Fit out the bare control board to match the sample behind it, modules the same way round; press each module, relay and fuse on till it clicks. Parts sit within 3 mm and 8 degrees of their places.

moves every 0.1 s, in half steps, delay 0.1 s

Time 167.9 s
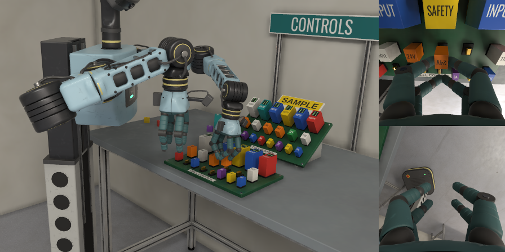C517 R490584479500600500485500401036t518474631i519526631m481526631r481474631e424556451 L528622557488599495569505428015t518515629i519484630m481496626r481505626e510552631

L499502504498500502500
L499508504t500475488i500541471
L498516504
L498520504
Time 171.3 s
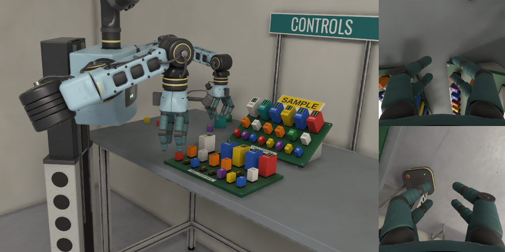C517 R490584479500600500485500401036t518474631i519526631m481526631r481474631e424556451 L532612656503600499568499573035t519526631i519475631m481475631r481525631e467549700

L529512669503412492500
L533512668501412492500
L537512668501412490500
L539512666501414490500e498500500
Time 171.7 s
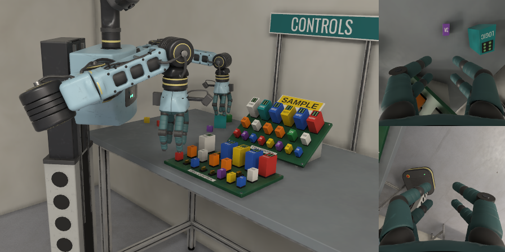C517 R490584479500600500485500401036t518474631i519526631m481526631r481474631e424556451 L538614684507600501523498597035t519526631i519475631m481475631r481525631e460553703

L541514665499414490500e513492494
L544516661499424490500e534486488
L545518653499434490500
L541524634501454492500
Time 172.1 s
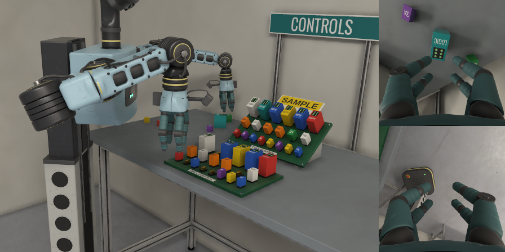C517 R490584479500600500485500401036t518474631i519526631m481526631r481474631e424556451 L546617712511599503477500597035t519526631i519475631m481475631r481525631e465551701

L534532609503470494500
L523538574
L511538542
L504526519502498496500
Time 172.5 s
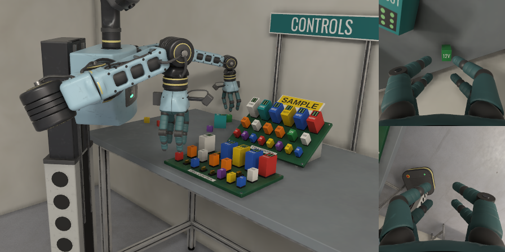C517 R490584479500600500485500401036t518474631i519526631m481526631r481474631e424556451 L551622726512599504465501594035t519526631i519475631m481475631r481525631e475553696

hold
hold
hold
hold
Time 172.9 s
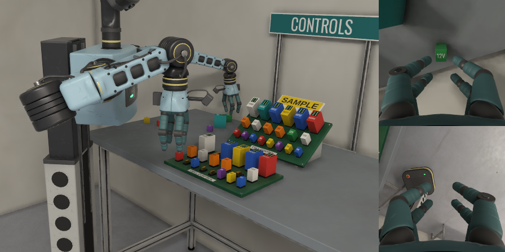C517 R490584479500600500485500401036t518474631i519526631m481526631r481474631e424556451 L552624727513599505464501593035t519526631i519475631m481475631r481525631e475554696

hold
L498498498
L499498496
hold
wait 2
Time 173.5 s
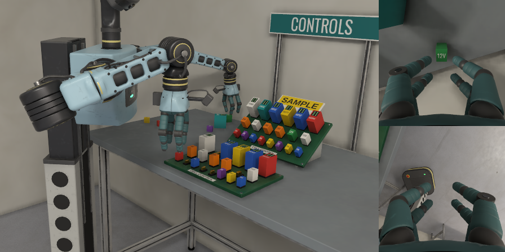C517 R490584479500600500485500401036t518474631i519526631m481526631r481474631e424556451 L552624727513599505464500593035t519526631i519475631m481475631r481525631e475553696

L500514498500498500500
L502530498
L502534498
L500528500t500493500i500506500m500507500r500495500
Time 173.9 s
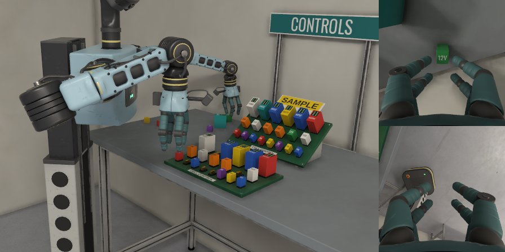C517 R490584479500600500485500401036t518474631i519526631m481526631r481474631e424556451 L552629727513599505463500593035t519526631i519475631m481475631r481525631e477555695

L498516500t500487500i500512500m500513500r500489500
L496508499t500487499i500512500r500489500
Lt500494499i500505500m500506499r500494500
L498500498t500499499i500499499m500504499r500496500
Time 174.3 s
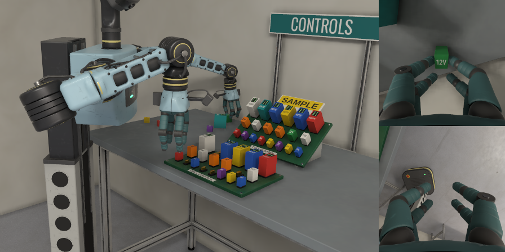C517 R490584479500600500485500401036t518474631i519526631m481526631r481474631e424556451 L552631727513599505463500593019t519516632i519482632m481486631r481515631e477556695

Lt500493497i500511496m500509496r500493497
Lt500482492i500527487m500524488r500477489
Lt500473486i500540476m500535477r500466478
L498496500t500471484i500542472m500531477r500469477
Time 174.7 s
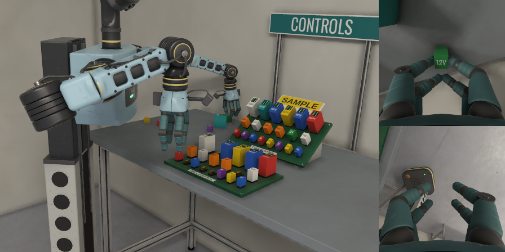C517 R490584479500600500485500401036t518474631i519526631m481526631r481474631e424556451 L552631727513599505463500593016t519514630i519483631m481496627r481506628e477556695

L497480496502502502500m500528478r500471478
L494458487502508502500
L491428463503524504500r500471479
L484408435503540506500t499473485m500528479
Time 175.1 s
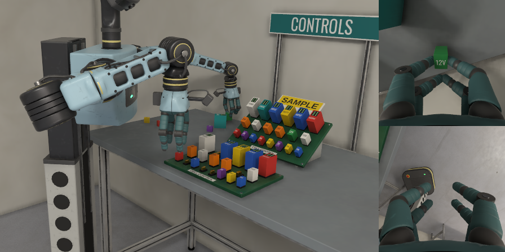C517 R490584479500600500485500401036t518474631i519526631m481526631r481474631e424556451 L552623723512599505471498596015t519514630i519483631m481497627r481506628e475553697

L478398402505556509500
L475402380505568511500
L473416361502574512500
L473430349502574512500e488480502
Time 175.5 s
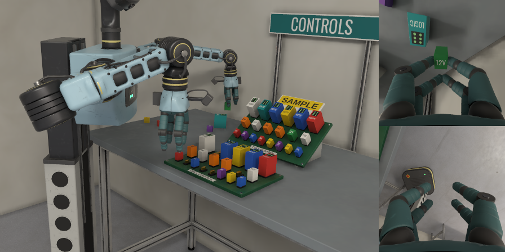C517 R490584479500600500485500401036t518474631i519526631m481526631r481474631e424556451 L548609706509599505504495600015t518514630i519483631m481497627r481506628e467550700

L472446341500574512500e502476496
L472456337501572510500
L473466335499570510500
L473472333497568510500
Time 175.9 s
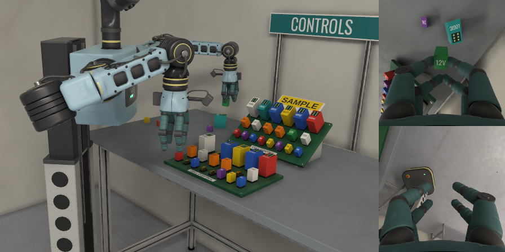C517 R490584479500600500485500401036t518474631i519526631m481526631r481474631e424556451 L543600679506600504546494589015t518514630i519483631m481497627r481506628e467546699

L475478333497568510500
L475482331495566509500
L477486332495566507500e564462454
L477490330493566507500
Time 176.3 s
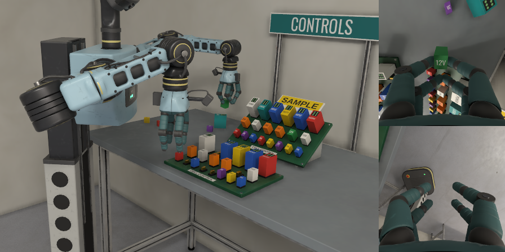C517 R490584479500600500485500401036t518474631i519526631m481526631r481474631e424556451 L539597650502600502576498565015t518514630i519483631m481497627r481506628e476541694

L477492330493566505500
L477494330493566505500
L479498330493566505500
L481500330491566505500e579482403
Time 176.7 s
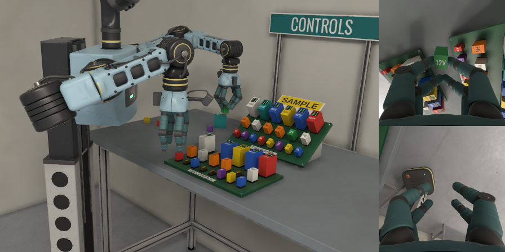C517 R490584479500600500485500401036t518474631i519526631m481526631r481474631e424556451 L536596621499600500595501531015t518514630i519483631m481497627r481506628e489536681

L484504329491566505500e574488395
L486508329491566505500e569496384
L488514329490568503500e564508375
L491522332490568503500e557520368
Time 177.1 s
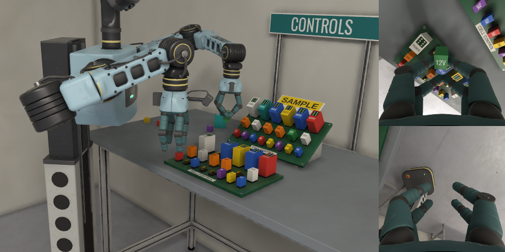C517 R490584479500600500485500401036t518474631i519526631m481526631r481474631e424556451 L533597589495600497599505486015t518514630i519483631m481497627r481506628e501534661

L495532334488570500500i499542472e548530363
L501544337488570500500i499542472
L509560348488570500500i499542472
L517576365488566500500i499542472
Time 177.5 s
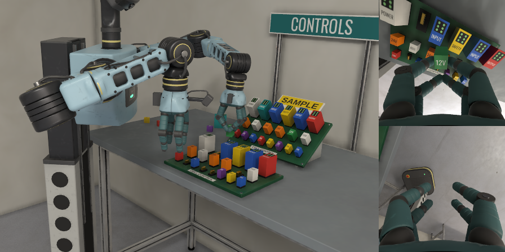C517 R490584479500600500485500401036t518474631i519526631m481526631r481474631e424556451 L534604564492600495588505452015t518514630i519483631m481497627r481506628e508540637

L520584394488556498500i499542472
L518584424490542499500i499542472
L512570455492526497500i498542472
L507556477494514497500i498542472
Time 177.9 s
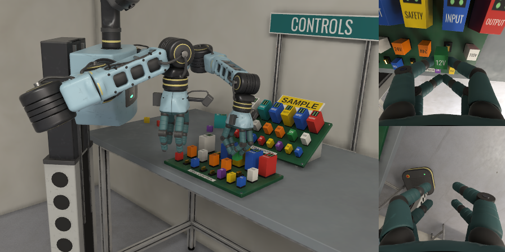C517 R490584479500600500485500401036t518474631i519526631m481526631r481474631e424556451 L537619548489599493570503429015t518514630i519483631m481497627r481506628e508552620

L501532490t501473485i498542471
L498516498i498542471
Li498542472
Li498542472
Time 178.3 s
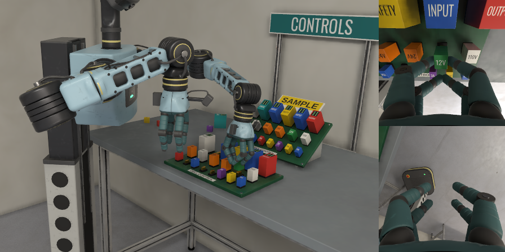C517 R490584479500600500485500401036t518474631i519526631m481526631r481474631e424556451 L538622547490599492569501428015t519514630i519483631m481497627r481506628e507554619

Li498542472
Li498542471
Li498542471
L498498504i498542471
L497498506i498542472
Li498542471
Li498542471
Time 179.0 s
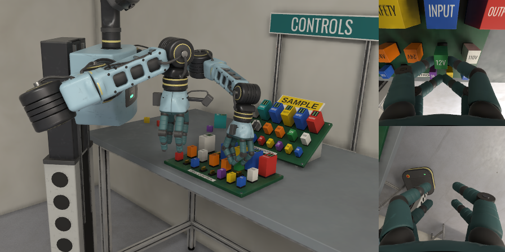C517 R490584479500600500485500401036t518474631i519526631m481526631r481474631e424556451 L537622548490599492569501428015t519514630i519483631m481497627r481506628e508554619

Lt500473486i498542471
Li498542471
Li498542471
L500500500500500502500i498542471
L500500500499500504500i498542471
L502502498499500506500i498542471
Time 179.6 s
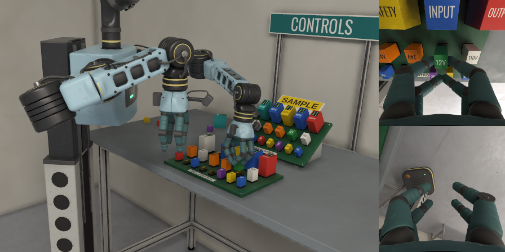C517 R490584479500600500485500401036t518474631i519526631m481526631r481474631e424556451 L538622548489599492569502428015t519514630i519483631m481497627r481506628e507555618

L500504500i498542471
L498510500i498542471
L498516502i498542471
L498522502i498542471
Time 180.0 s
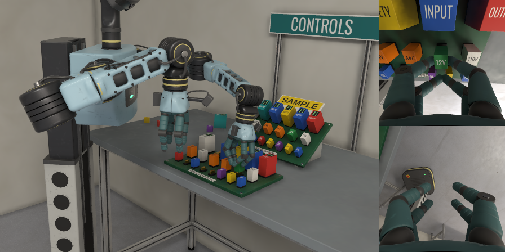C517 R490584479500600500485500401036t518474631i519526631m481526631r481474631e424556451 L538624547487599492569503428015t519514630i519483631m481497627r481506628e507556617

L498528502i498542471
L498530504i498542471
L499526504i498542471
Lt499472485i500541473
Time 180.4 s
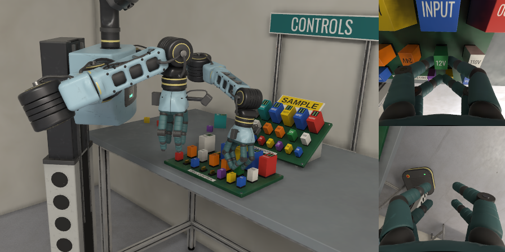C517 R490584479500600500485500401036t518474631i519526631m481526631r481474631e424555451 L538627547487599492569503428015t519514630i519483631m481497627r481506628e507558616

hold
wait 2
L498506502t500485494i500523490m500515491r500484491
L498500502t501500500i500501500m500499500r500499500
L498498502t500502500i500498500m500498500r500502500
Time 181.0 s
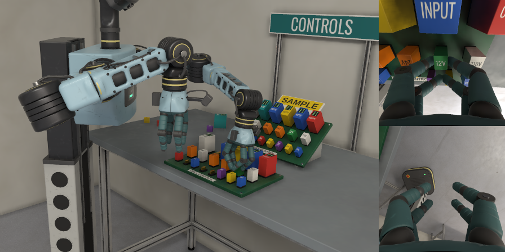C517 R490584479500600500485500401036t518474631i519526631m481526631r481474631e424556451 L538627547487599492569503428017t519514630i519482631m481496627r481507628e507558616

L498496504t500504500i500497500m500496500r500504500
L498486504t500505500i500497500m500497500r500504500
L498472504
L498462504502500496500t500501500m500495501r500505501
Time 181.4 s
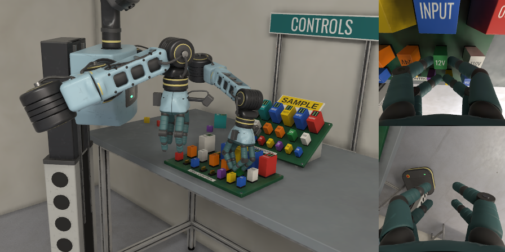C517 R490584479500600500485500401036t518474631i519526631m481526631r481474631e424556451 L538625547487599492569503428024t519519630i519478631m481492627r481510628e507557617

L498456502505500491500t500502500m500490502r500508502
L496456501510500485500t500502501m500489503r500509502
L496458499512500481500t500503501m500490503r500508502
L496466501512500483500
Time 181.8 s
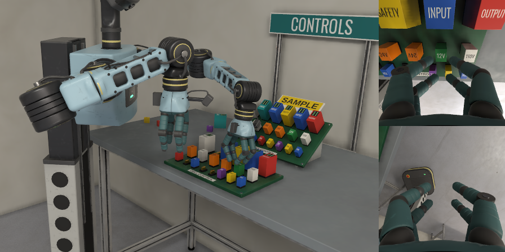C517 R490584479500600500485500401036t518474631i519526631m481526631r481474631e424556451 L538618547494600497569501428028t519521631i519477631m481482630r481519630e507551617

L496474501507500489500m500496501r500503501
L498484502
L498492502502500498500
Lm500499500r500501500
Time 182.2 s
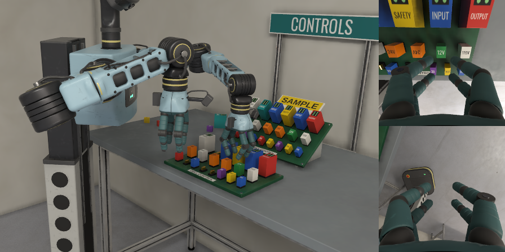C517 R490584479500600500485500401036t518474631i519526631m481526631r481474631e424556451 L538614547499600500569500428029t519522631i519477631m481478631r481522631e506548616

hold
hold
L498500504 B499497505
B496489519
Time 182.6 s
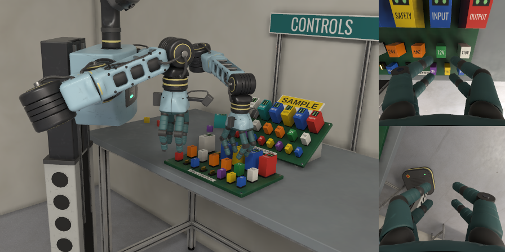C517 R490584479500600500485500401036t518474631i519526631m481526631r481474631e425556450 L538614547499600501570501428029t519522631i519477631m481478631r481522631e506548616

B494480534
B493477541
B494481534
B497490517
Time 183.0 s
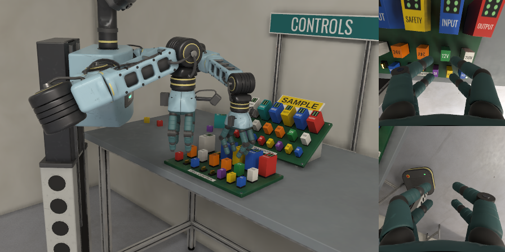C517 R497584478500600500494500400036t518474631i519526631m481526631r481474631e435556443 L538614551499600501576501435029t519522631i519477631m481478631r481522631e499548616

hold
hold
hold
hold
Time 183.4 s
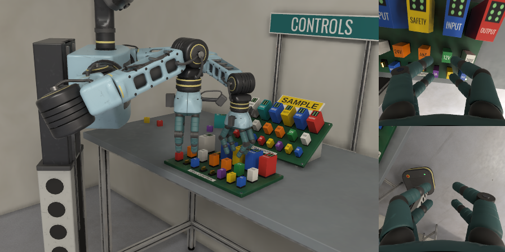C517 R498584479500600499496499400036t518474631i519526631m481526631r481474631e436556443 L538614552499600500577501436029t519522631i519477631m481478631r481522631e498548617

hold
hold
hold
hold
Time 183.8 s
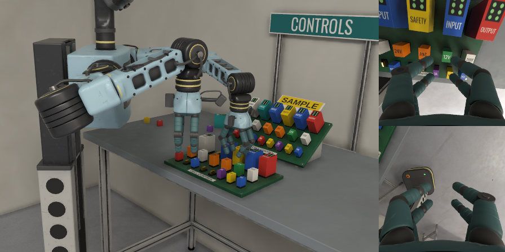C517 R498584478500600500496500400036t518474631i519526631m481526631r481474631e436556443 L538614551499600501577501436029t519522631i519477631m481478631r481522631e498548616

hold
hold
hold
L495482507
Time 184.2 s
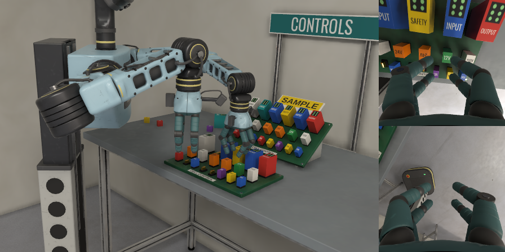C517 R498584478500600500496500400036t518474631i519526631m481526631r481474631e436556443 L538614552499600501577501436029t519522631i519477631m481478631r481522631e498548616

L494466517500498500500
L484458548500494500500
L473460583500488500500
L461472618500476500500
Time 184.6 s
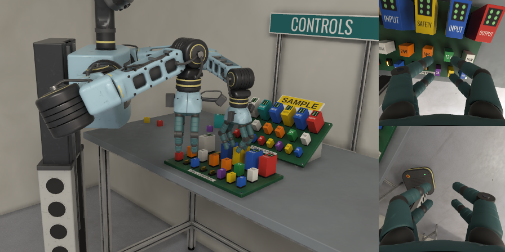C517 R498584478500600500496500400036t518474631i519526631m481526631r481474631e436556443 L536609556500600501578501438029t519522631i519477631m481478631r481522631e499543625

L454484641500464500500
L448494653500452502500
L446498654500442502500
L442502652502438502500
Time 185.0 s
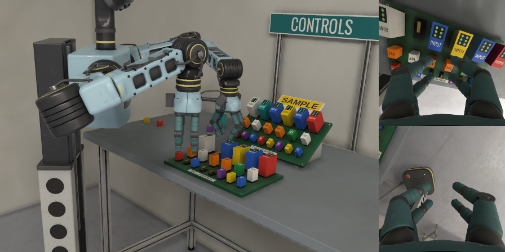C517 R498584478500600500496500400036t518474631i519526631m481526631r481474631e435556443 L529607579501600500590499456029t519522631i519477631m481478631r481522631e494539651

L438502651502436502500e429488628
L436504651502438502500e415494624
L432506651501438504500e402504620
L431508648501438504500e391516613
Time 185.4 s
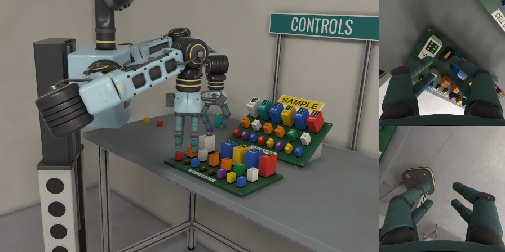C517 R498584478500600500496500400036t518474631i519526631m481526631r481474631e435556443 L520607605501600500600499492029t519522631i519477631m481478631r481522631e480537674

L427508646502436502500
L425510644502436502500
L423512643502436502500
L419512641502438502500
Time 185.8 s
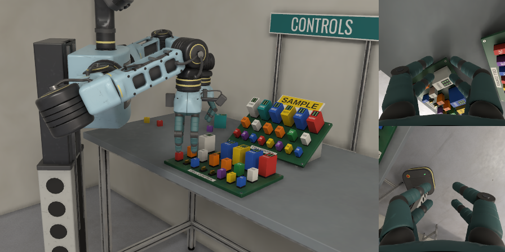C517 R498584478500600500496500400036t518474631i519526631m481526631r481474631e436556443 L507609633501600499594499534029t519522631i519477631m481478631r481522631e457544692

L417514641502436502500
L414516638502436502500
L412518636504436502500
L408518633504438502500e344590474
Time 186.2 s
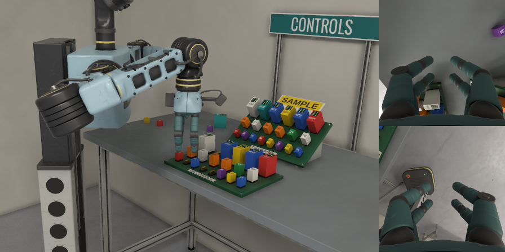C517 R498584478500600500496500400036t518474631i519526631m481526631r481474631e436556443 L493611657501600499575500566029t519522631i519477631m481478631r481522631e427560698

L407518631504438502500
L405520629502436502500e364554446
L401522628501436504500e376520444
L399522628501438504500e389504441
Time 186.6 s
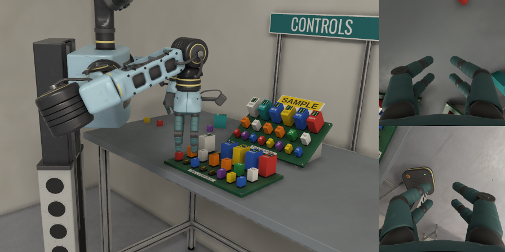C517 R498584478500600500496500400036t518474631i519526631m481526631r481474631e436556443 L478614680501600499546501589029t519522631i519477631m481478631r481522631e402571690

L397524626504440502500e406486444
L398526622504448502500e420480447
L403530615504456502500e439482456
L415534598502470502500e460490467
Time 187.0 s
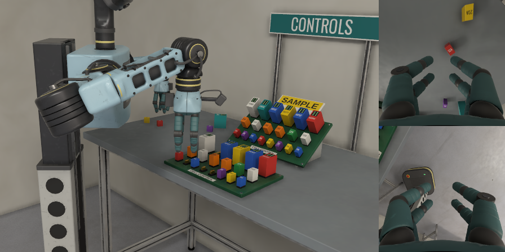C517 R498584478500600500496500400036t518474631i519526631m481526631r481474631e436556443 L463618698501600499519501598029t519522631i519477631m481478631r481522631e388569681

L434540578502482502500e473496476
L455542551e486502486
L474540529
L488526513
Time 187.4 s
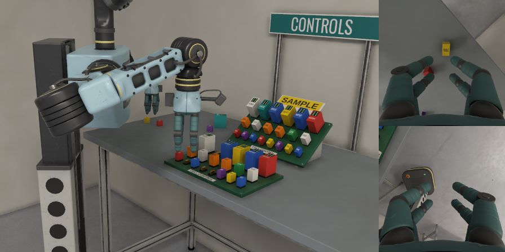C517 R498584478500600500496500400036t518474631i519526631m481526631r481474631e436556443 L453626711500600499508501600029t519522631i519477631m481478631r481522631e384569678

hold
hold
hold
hold
